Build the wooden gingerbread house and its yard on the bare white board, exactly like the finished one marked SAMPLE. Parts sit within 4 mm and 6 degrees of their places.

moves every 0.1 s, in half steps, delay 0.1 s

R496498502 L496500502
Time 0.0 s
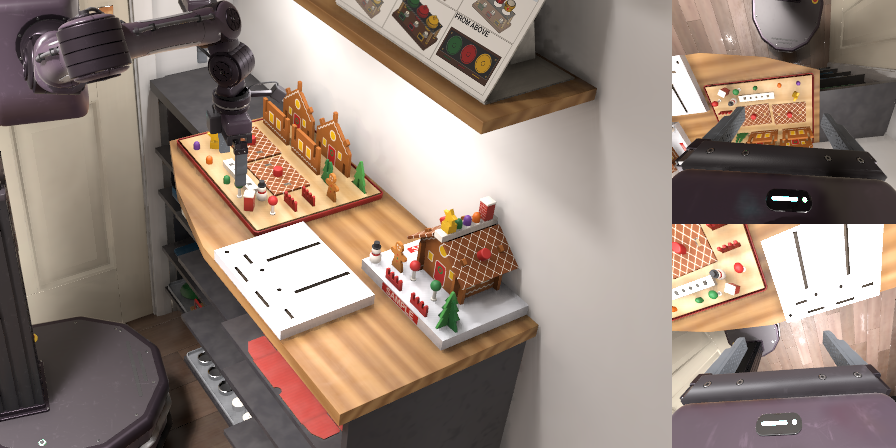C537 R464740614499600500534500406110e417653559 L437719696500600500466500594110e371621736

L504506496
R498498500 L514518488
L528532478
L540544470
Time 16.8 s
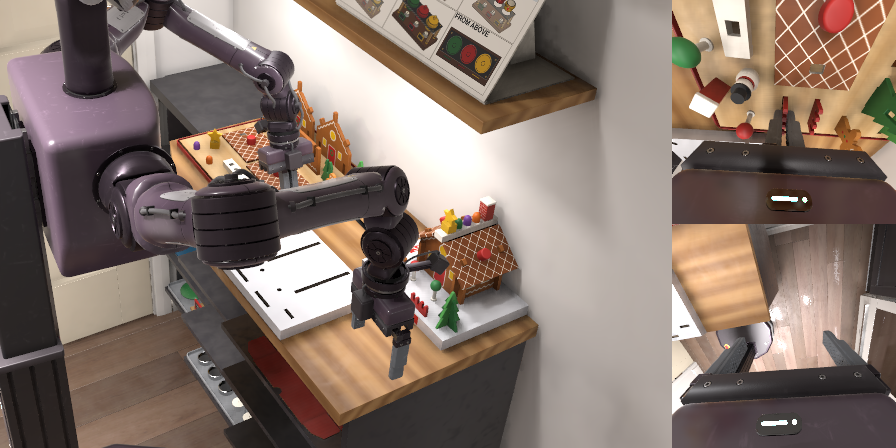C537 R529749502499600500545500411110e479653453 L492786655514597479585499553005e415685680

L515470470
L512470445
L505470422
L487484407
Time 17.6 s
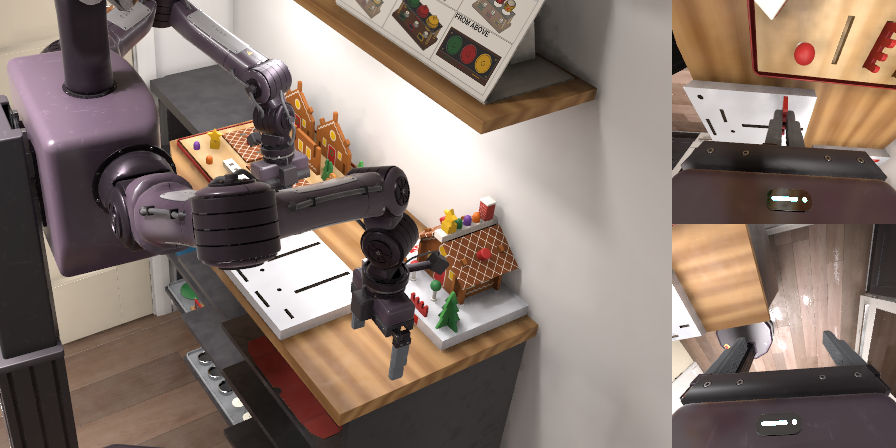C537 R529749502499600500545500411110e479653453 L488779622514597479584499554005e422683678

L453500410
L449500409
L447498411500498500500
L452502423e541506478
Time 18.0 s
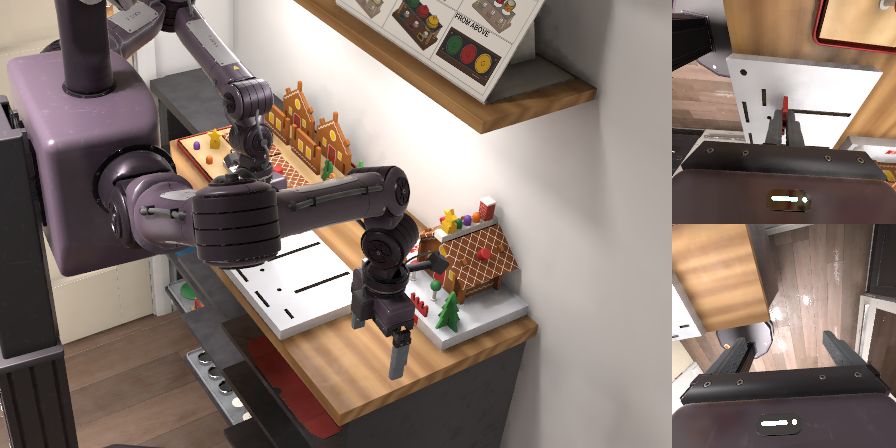C537 R529749502499600500545500411110e479653453 L477779602514597479584500554005e429685675

L460504437e539506477
L472504457e528506482
L480504472
L487502488
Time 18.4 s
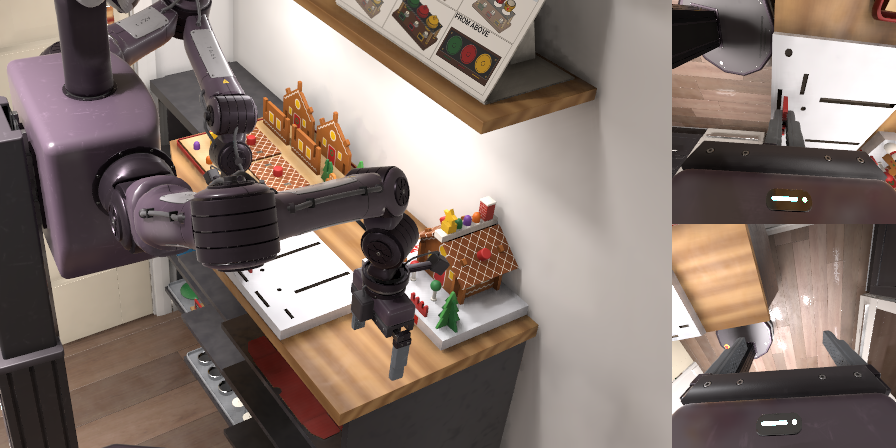C537 R529749502499600500545500411110e478654453 L471780591514597479584500554005e435686671

hold
hold
hold
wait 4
L494510503
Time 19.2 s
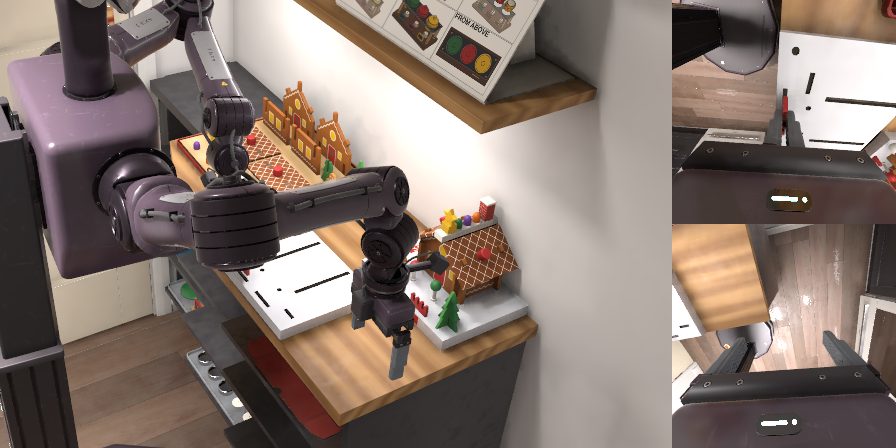C537 R529749502499600500545500411110e478654453 L470780591514597479584500554005e436687670

L493520504
L494520503
L499514501
L499514501
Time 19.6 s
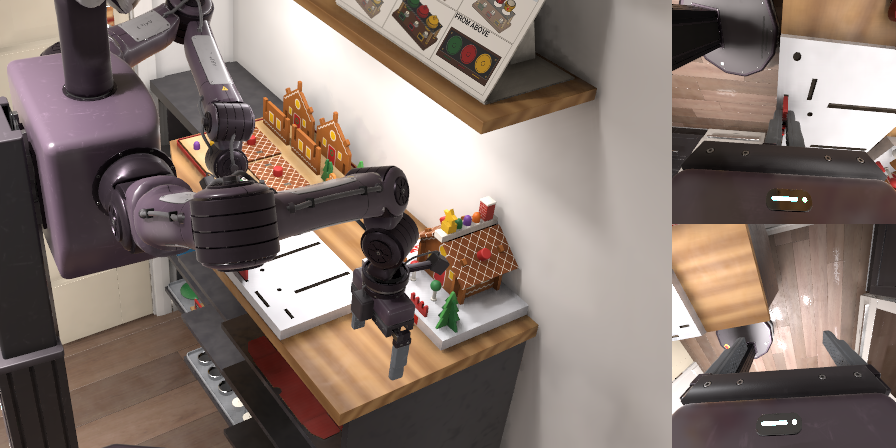C537 R529749502499600500545500411110e478654453 L470784591514597478584500554005e436689671

L497514500
L497508500
hold
hold
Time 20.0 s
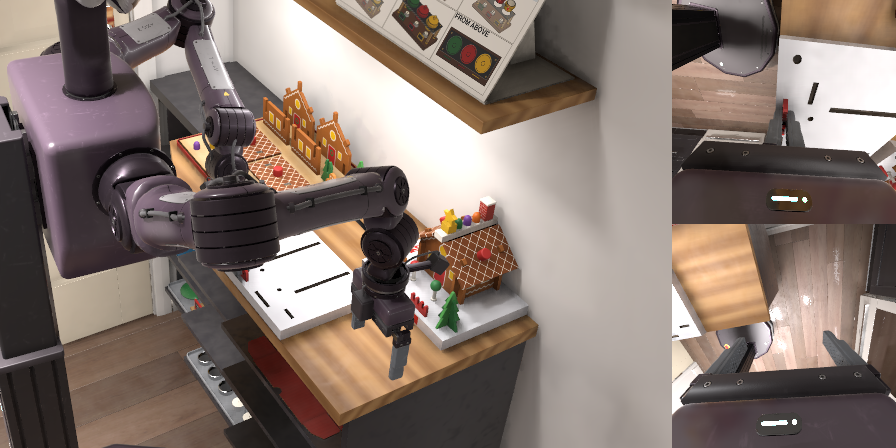C537 R529749502499600500545500411110e478654453 L470786591514597479584500554005e436690671

L497502500500500500512
hold
hold
hold
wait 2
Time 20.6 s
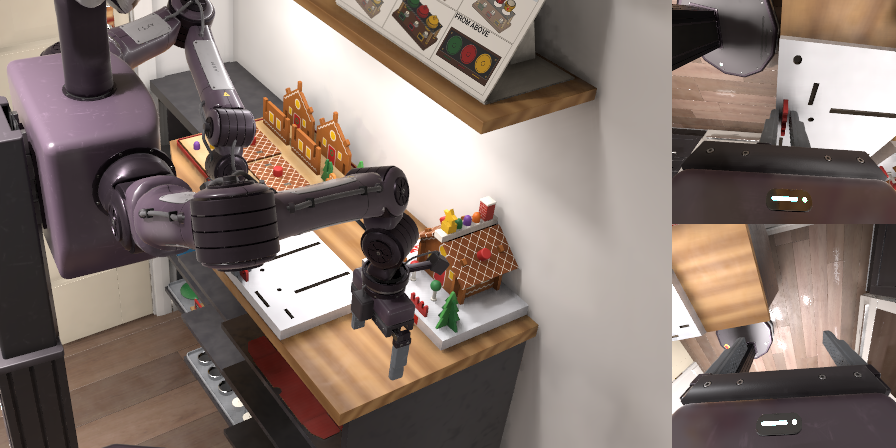C537 R529749502499600500545500411110e478654453 L470786591514597479584500554017e436691670

L497486503
L500464506
L508452524500500500503
L518456551
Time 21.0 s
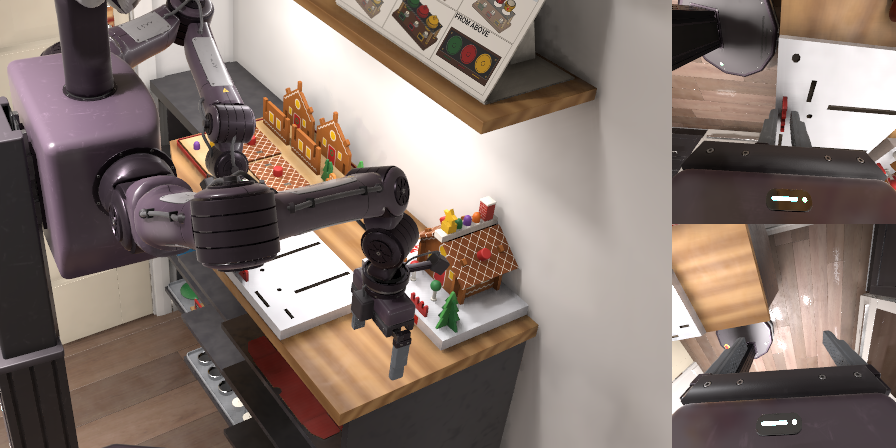C537 R529749502499600500545500411110e478654453 L470781592514597478584500554017e433687672

L528468574e445476528
L535482591500502500500e444482527
L537492597e450490521
L537496597e462494514
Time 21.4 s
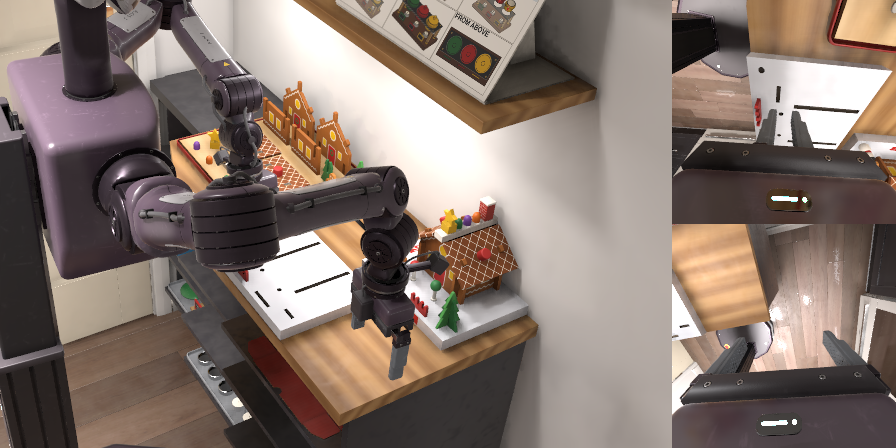C537 R529749502499600500545500411110e478654453 L477775609514597478584500554020e421683678

L537494594e472496509
L537494594e476494508
L537494594e485494505
L539492598
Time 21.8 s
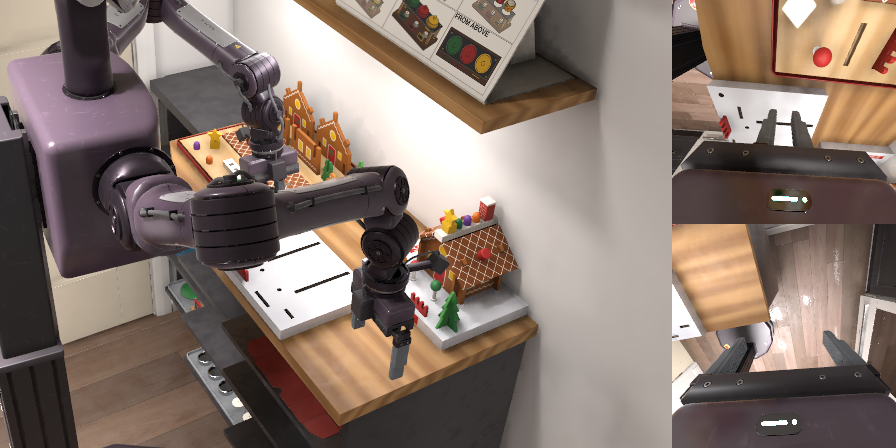C537 R529749502499600500545500411110e478654453 L486774630514597478585500553020e415682680

L539500595
L536512590500502500500
L531518580
L528520572
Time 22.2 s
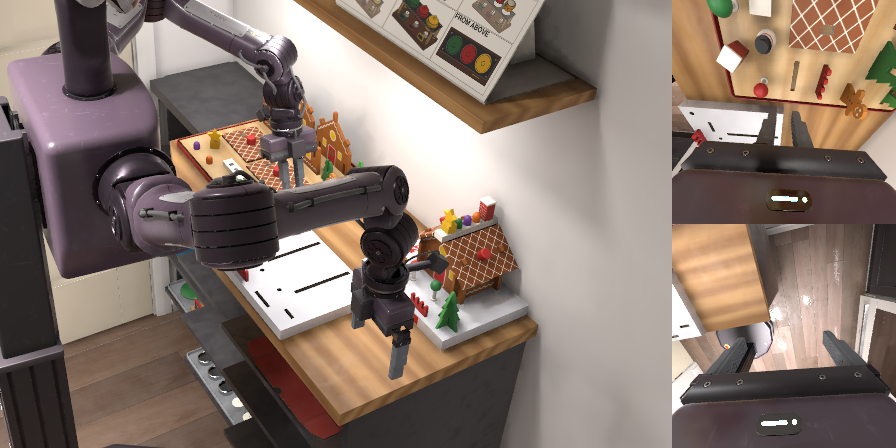C537 R529749502499600500545500411110e478654453 L495775651513597478585501552020e417682679

L522518558
L515512539
L506508522
L500502508
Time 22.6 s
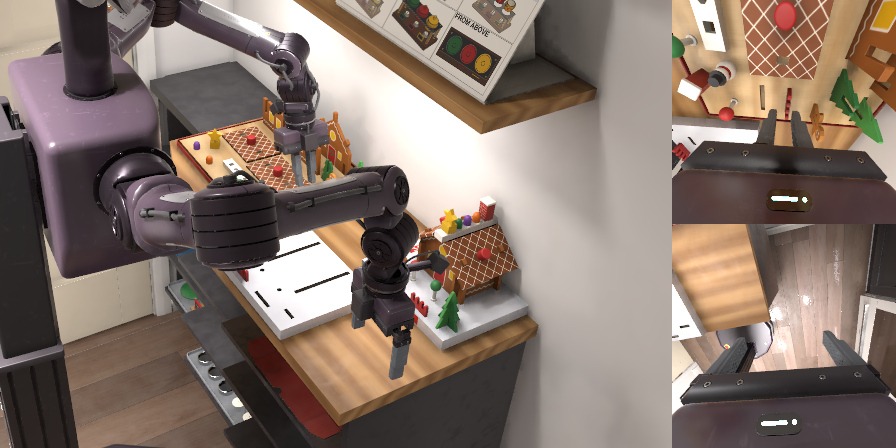C537 R529749502499600500545500411110e478654453 L500779662513597478585500553020e420684678

hold
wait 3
L499498499
hold
hold
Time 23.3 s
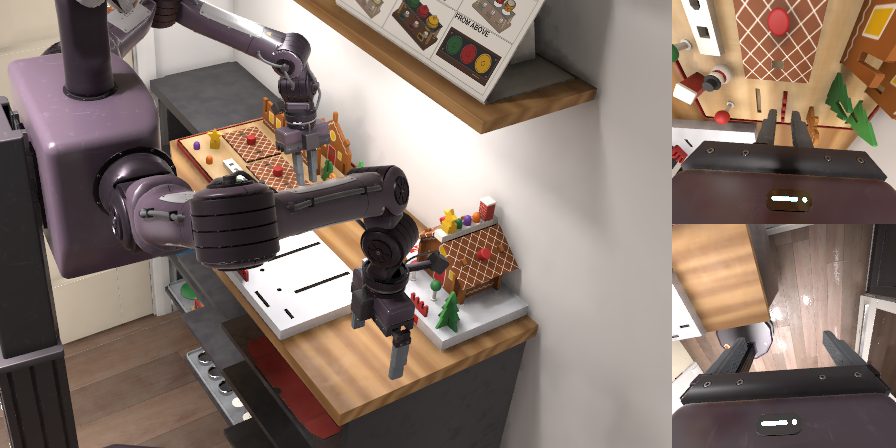C537 R529749502499600500545500411110e478654453 L500779663513597478585500553020e420684678

hold
L500518494501500499500
L504538490e521512492
L504540490
L504532493
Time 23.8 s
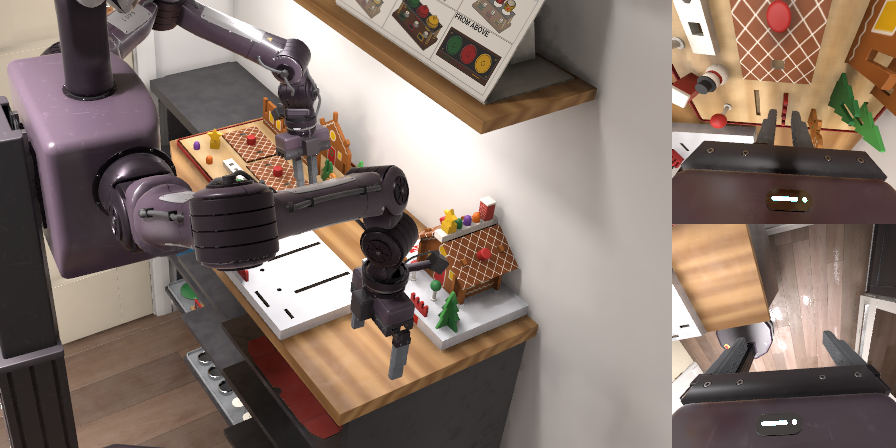C537 R529749502499600500545500411110e478654453 L501785661514597479585500552020e423686678

L501518496
hold
hold
L497498500500500500480
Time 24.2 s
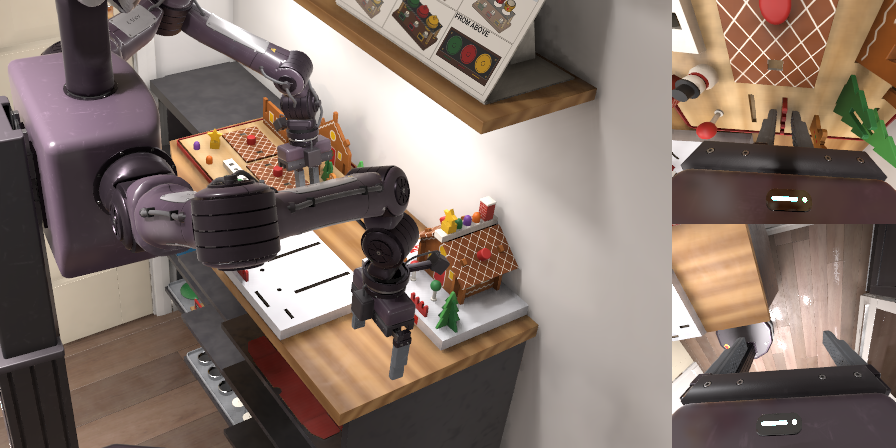C537 R529749502499600500545500411110e478654453 L501788661514597479585499553020e424687677

L497498500
hold
hold
hold
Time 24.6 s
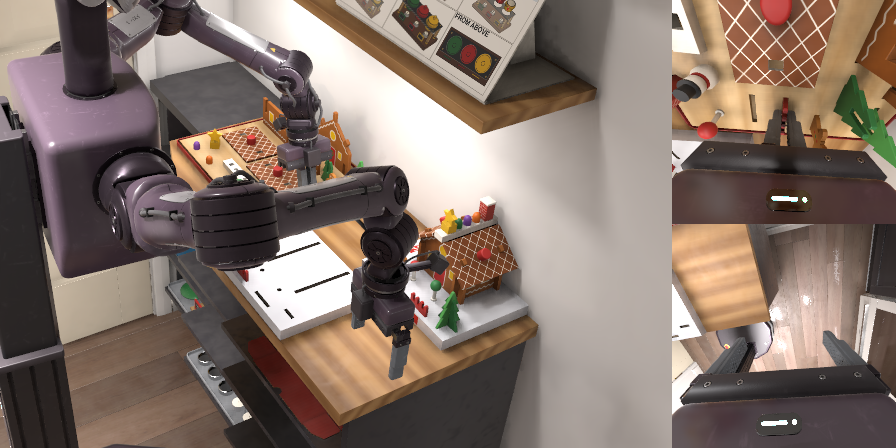C537 R529749502499600500545500411110e478654453 L501788661514597479585500553006e424687677

hold
L497496500
L497486500
L497478497
L493476485
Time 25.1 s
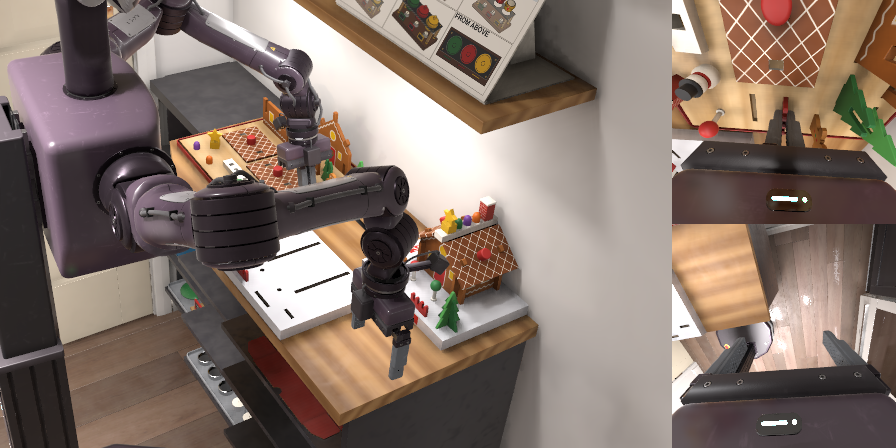C537 R529749502499600500545500411110e478654453 L501786661514597479585499553006e423686677

L489476468
L486474439
L478472416
L475480410
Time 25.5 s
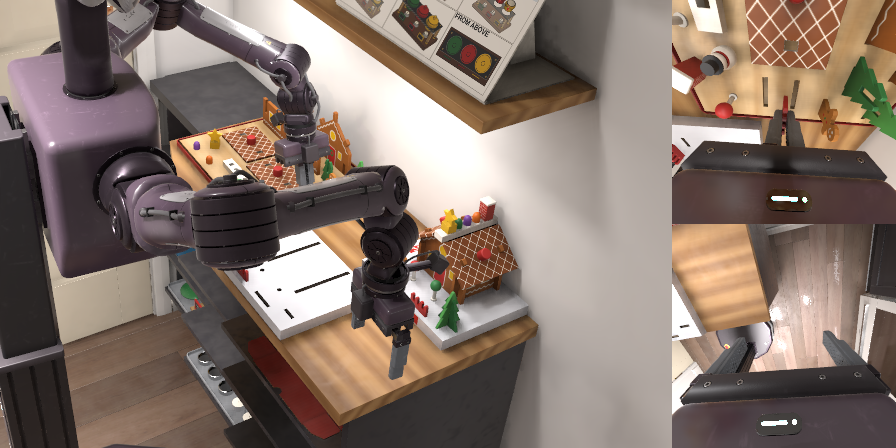C537 R529749502499600500545500411110e478654453 L499781651514597479585499553006e421684678

L477490411e510494496
L477498409
L477498406
L475498404
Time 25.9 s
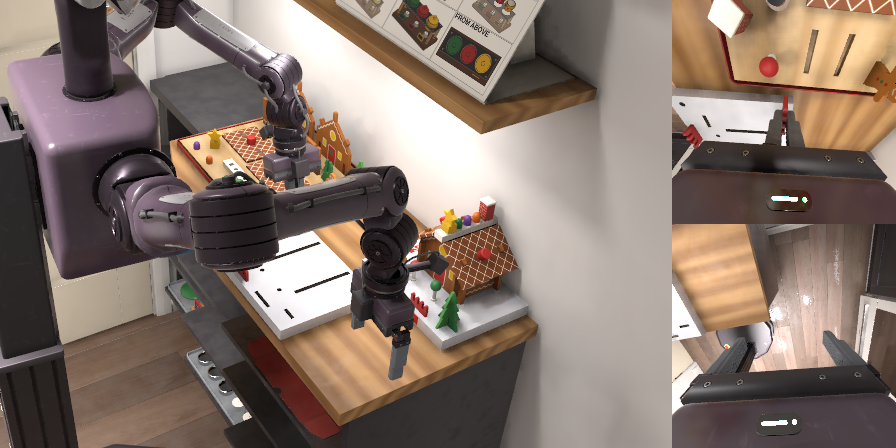C537 R529749502499600500545500411110e478654453 L494779630514597479585499553006e424684677

L475500404
L475500404497498500500
L477498406e546502472
L475500407
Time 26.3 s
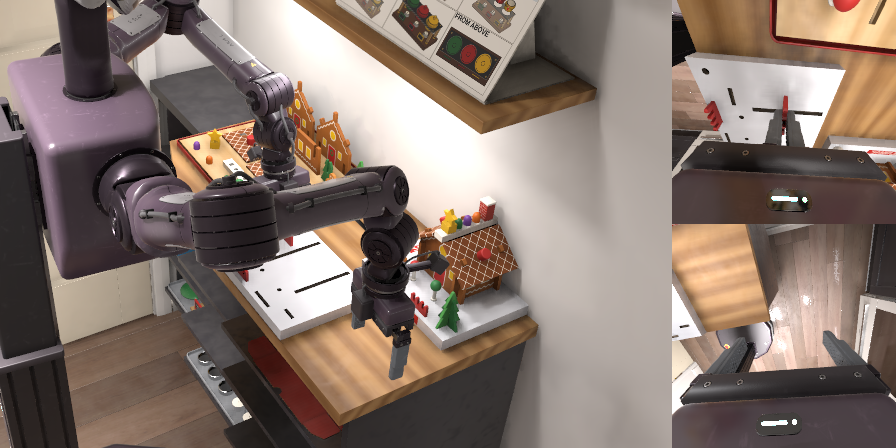C537 R529749502499600500545500411110e478654453 L490779609514597478584500554006e432685673

L477500406
R497498500 L475498404
L474498406
L478502418
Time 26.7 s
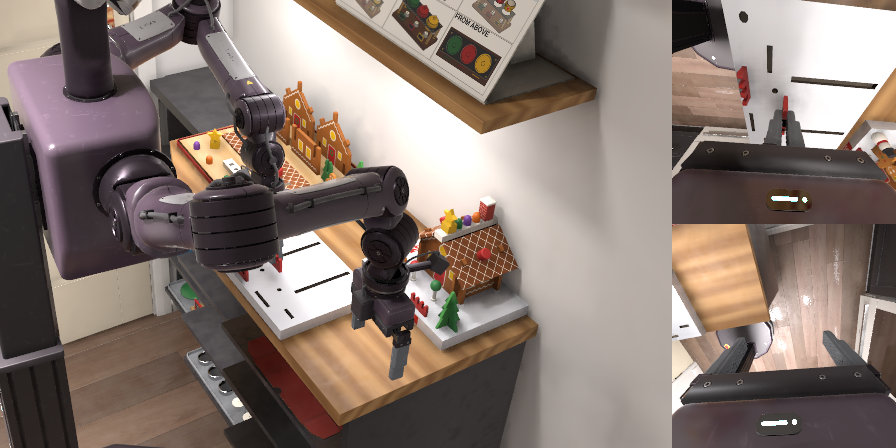C537 R529749502499600500545500411110e478654453 L485779588514597478584500554006e445688663

L482504435
L486504454
L489504471e521498476
L494502486e512494484
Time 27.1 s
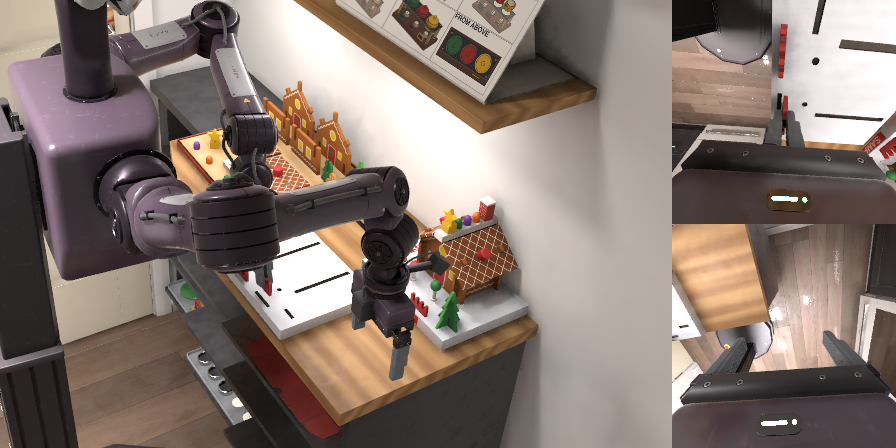C537 R529749502499600500545500411110e478654453 L482780574514597478584500554006e452689656

Le503500497
hold
hold
hold
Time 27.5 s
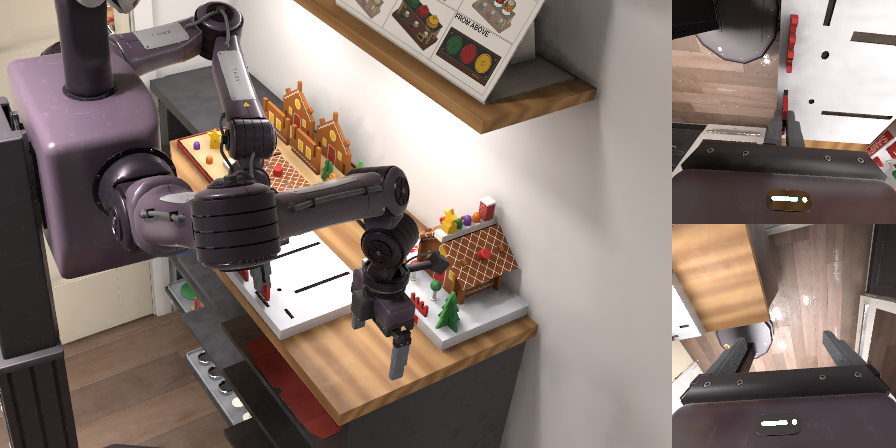C537 R529749502499600500545500411110e478654453 L481780573514597478585500553006e452689656

hold
L497506500501498499500
L497514500
L499516501
L497514503
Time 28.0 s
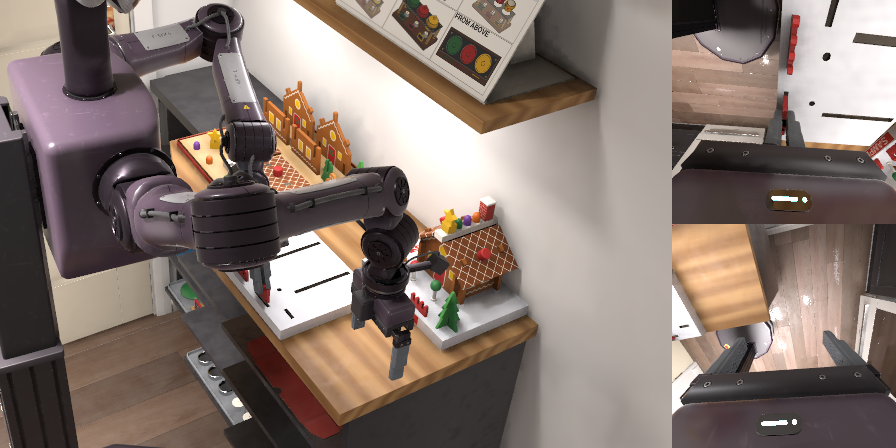C537 R529749502499600500545500411110e478654453 L481782573514597479584499554006e452690655

L496514502
L497514500
L497508500
hold
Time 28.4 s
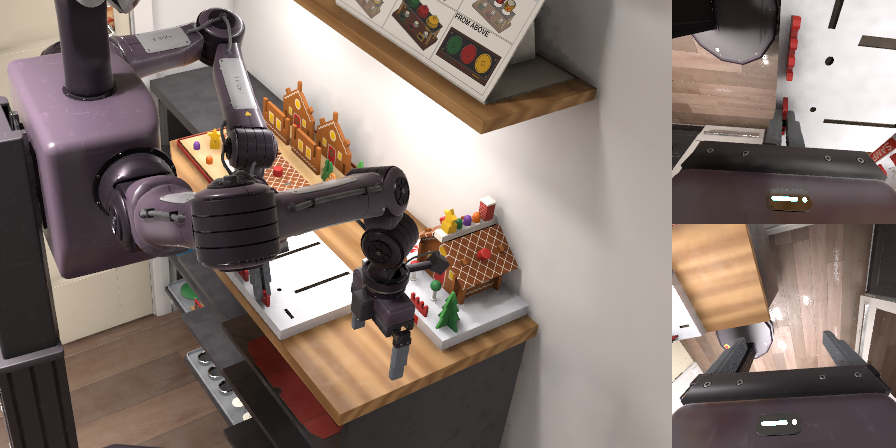C537 R529749502499600500545500411110e478654453 L481786573514597479584500554006e453692655

hold
L497500500500500500512
hold
hold
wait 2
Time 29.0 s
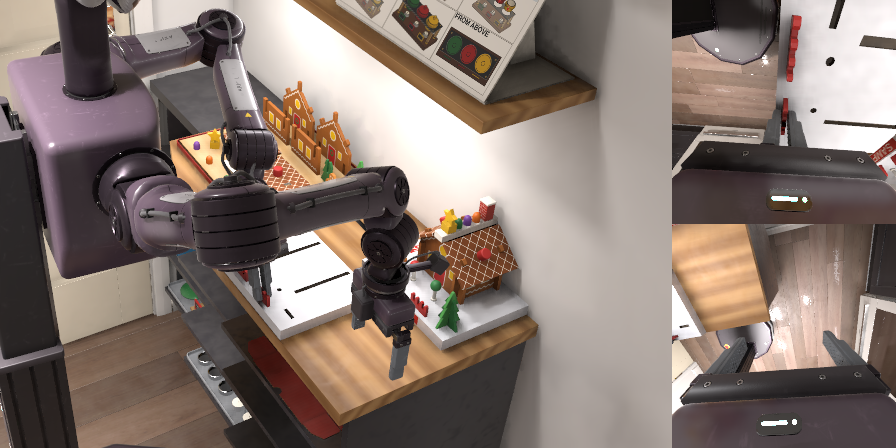C537 R529749502499600500545500411110e478654453 L481786573514597479584499554018e453692655

hold
L497486503
L497466506
L496454521500504500515
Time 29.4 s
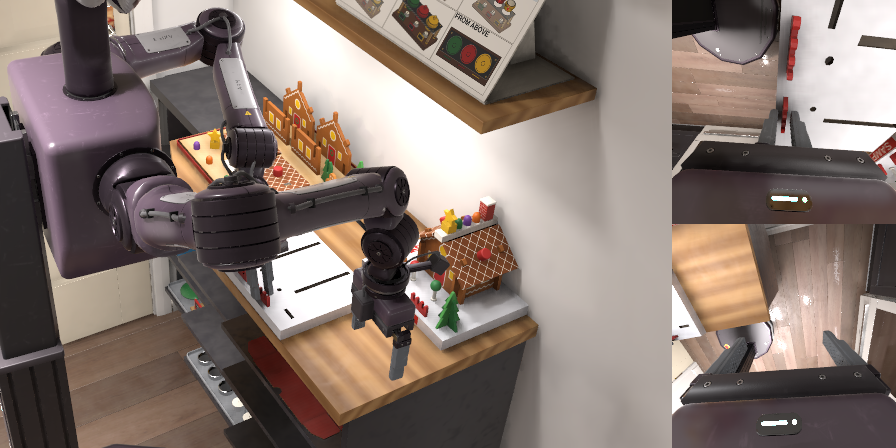C537 R529749502499600500545500411110e478654453 L481782574514597479584499554018e452690656

L494456550503510500500
L493468577507518501500
L491484594509526503500e449466545
L488492602509530503500
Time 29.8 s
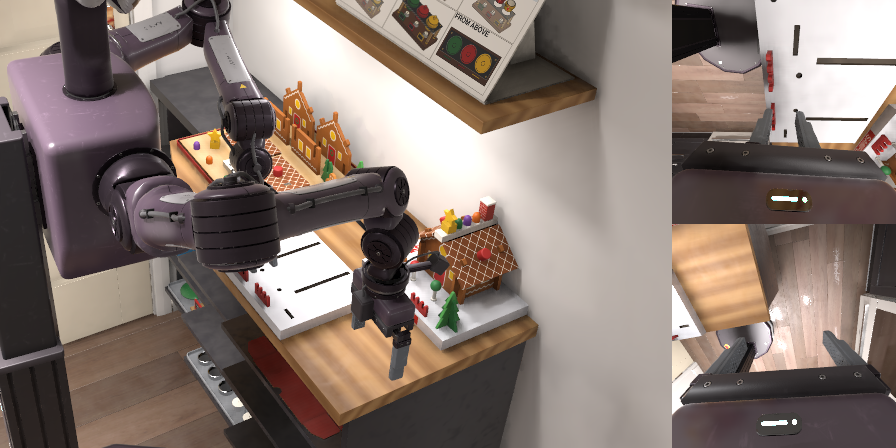C537 R529749502499600500545500411110e478654453 L480776589511598481591498542033e442683665

L489494601510530501500
L491496599511530503500
L491496599511532503500
L491496599511532503500e457482522
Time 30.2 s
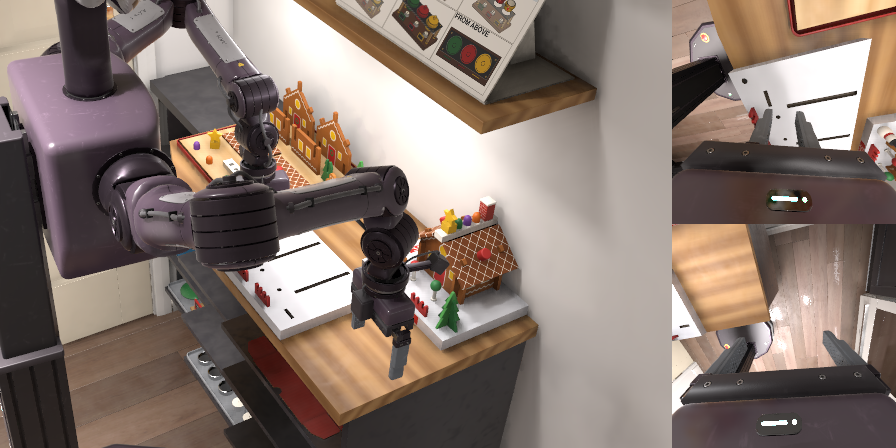C537 R529749502499600500545500411110e478654453 L479775611506599487598497520033e430679673

L489496601511530503500e458480518
L492496601511530503500e459480516
L491496599511532503500
L491494602513532501500
